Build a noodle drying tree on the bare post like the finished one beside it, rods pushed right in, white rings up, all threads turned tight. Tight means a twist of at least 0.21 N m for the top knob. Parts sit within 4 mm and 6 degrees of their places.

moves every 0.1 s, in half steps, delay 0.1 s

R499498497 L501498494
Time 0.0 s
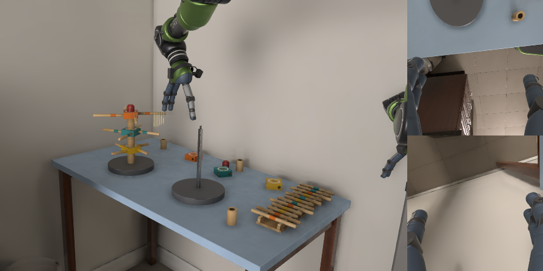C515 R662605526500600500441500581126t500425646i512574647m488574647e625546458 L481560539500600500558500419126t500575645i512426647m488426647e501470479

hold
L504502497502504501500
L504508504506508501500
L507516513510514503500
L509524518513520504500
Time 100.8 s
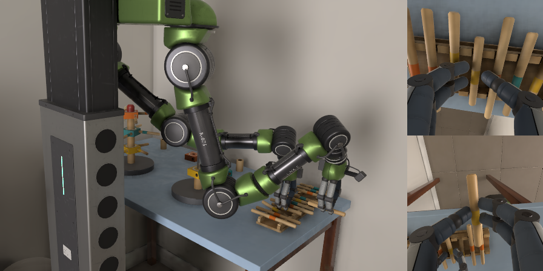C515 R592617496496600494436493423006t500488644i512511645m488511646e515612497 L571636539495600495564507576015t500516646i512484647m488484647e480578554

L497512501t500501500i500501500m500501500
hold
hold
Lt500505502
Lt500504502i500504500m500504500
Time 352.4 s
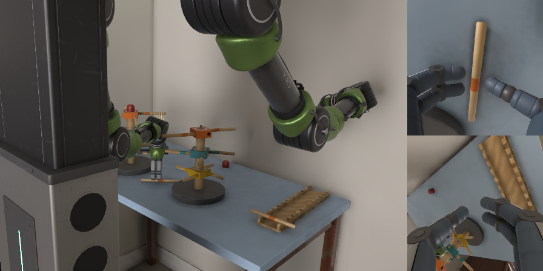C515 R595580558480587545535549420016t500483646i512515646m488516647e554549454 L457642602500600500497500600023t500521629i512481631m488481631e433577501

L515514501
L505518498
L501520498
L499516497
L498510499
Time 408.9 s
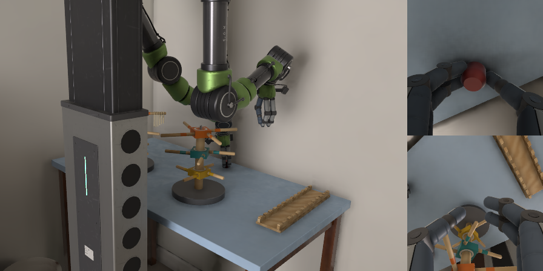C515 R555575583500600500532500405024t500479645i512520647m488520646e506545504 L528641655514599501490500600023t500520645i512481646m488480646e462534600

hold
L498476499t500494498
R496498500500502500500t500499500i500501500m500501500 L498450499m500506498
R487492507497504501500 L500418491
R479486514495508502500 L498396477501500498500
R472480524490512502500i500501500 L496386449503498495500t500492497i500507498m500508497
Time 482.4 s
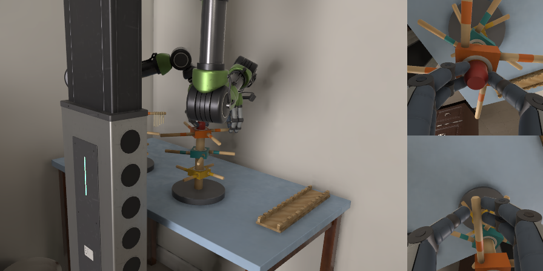C515 R527585593500600500535500406014t500485645i512515647m488515647e503545497 L498577577504599487595501530022t500523644i512485646m488484646e395541576

Ri500498499
hold
Lt500479492i500519492m500520491
Rm500498500 Lt500493498i500507498m500507498
Lt500501500i500499500m500499500
Lt500502500i500498500m500498500
Lt500503500i500498500m500497500
L499500497500502500500t500503500i500498499m500497500
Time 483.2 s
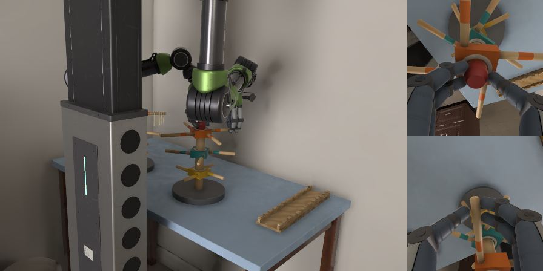C515 R527585593500600500535500406013t500485645i512514646m488514647e503545497 L498577577504599487596500529026t500525644i512482647m488482647e395541576

Lt500503500i500498499
Ri500499500 Lt500500499
Ri500500501m500500499 Lt500497500
Lt500496500i500499500m500499500
L498500499500498500500t500498501i500495500m500495500
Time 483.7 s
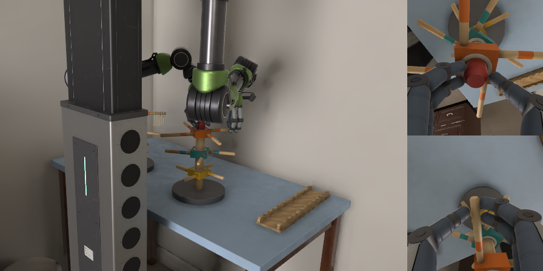C515 R527585592500600500535500406013t500485645i512514647m488514647e503545497 L498577577504599487596500529030t500526644i512479646m488479647e395541576

L498500499500486500500t500500501i500495500
Ri500500499 L496500498500468500500t500501501
L495500497502436501500
L496498496502406501500
L497498496500384500500
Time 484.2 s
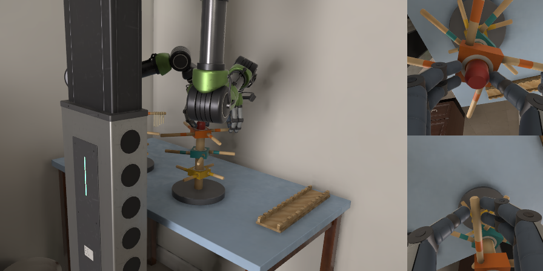C515 R527585593500600500535500406013t500485645i512515647m488514646e503545497 L498577577506599488586501551036t500527645i512475647m488474647e395541577

L499498497501372498500t500499500i500504500m500505499
Rm500500501 L502498496501378498500t500499500i500505500m500506499
L502498496503394499500t500499500m500506500
L502498496502424501500t500501500i500505500m500505500
L499498497502454501500t500501500i500505500m500505500
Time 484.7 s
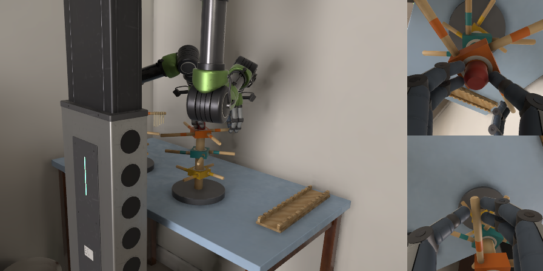C515 R527585593500600500535500406013t500485645i512515646m488515647e503545497 L498577577514599497517500599030t500526645i512479646m488479647e405543581

L498498499500482500500i500505500m500505500
L498498499500500500500i500505500m500501500
L498498499500512500500t500499500i500501500m500501500
L498500499500518500500t500491498i500506498m500507498
L498500499500528500500t500481493i500514494m500515494
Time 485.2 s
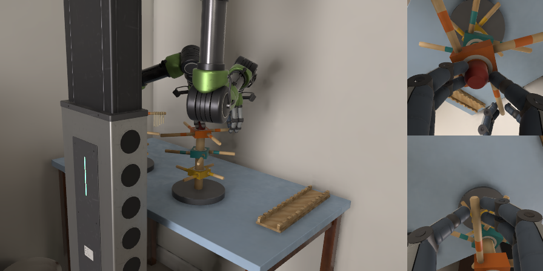C515 R527585592500600500535500406013t500485645i512515646m488515647e503545497 L498577576514599499508500600028t500527645i512483647m488481647e409544581

L499500502500534500500t500472488i500522490m500523490
L497498501500532500500t500471486i500523489m500524489
L498498499500524500500i500523489m500525489
Rm500500499 L498496499500516500500t500473488
Ri500499500
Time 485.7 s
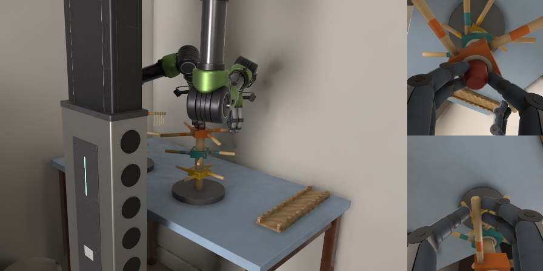C515 R528585592500600500535500406013t500485645i512515646m488515647e503545497 L498578577513599496527500596022t500522644i512484646m488483646e405543581

Li500524489
hold
Rm500499500
hold
hold
Ri500498500
L496498500
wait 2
L497496501500512500500
L497496501500524500500
L497496501500536500500
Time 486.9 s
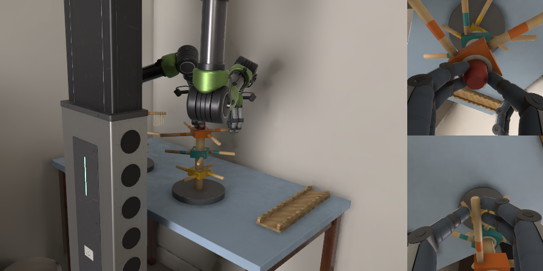C515 R528585592500600500535500406013t500485645i512515647m488515647e503545497 L498577577513599495532501595022t500522644i512484646m488483646e404543581

L497498501503540499500
L498498499503536499500
Ri500498499 L498496499501528498500
L498496499
L498496499500510500500
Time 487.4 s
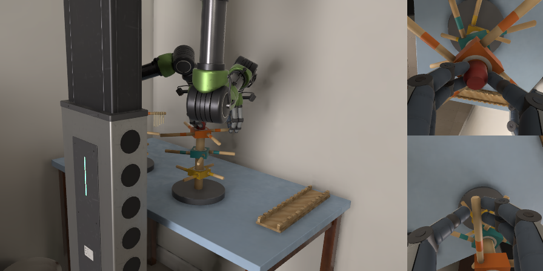C515 R527585592500600500535500406013t500485645i512515647m488515647e503545497 L498578577512599493553500585022t500522644i512484646m488483646e400542581

hold
hold
L498496499500502500500
L498496499500504500500
L498496499500512500500
L498496499500524500500
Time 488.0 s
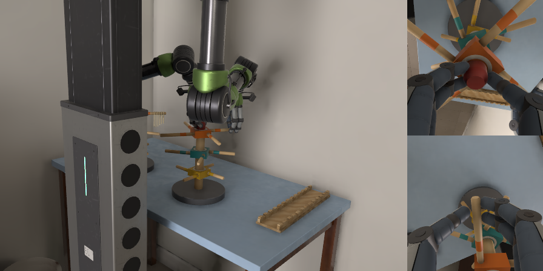C515 R528585592500600500535500406013t500485645i512515647m488515647e503545497 L498577577512599492555500584021t500522644i512484646m488484647e399542581

L498496499500534500500
L497498501500538500500
L496498500500534500500t500474489i500526487m500524488
L495498502500528500500
Ri500498499 L495496502500518500500
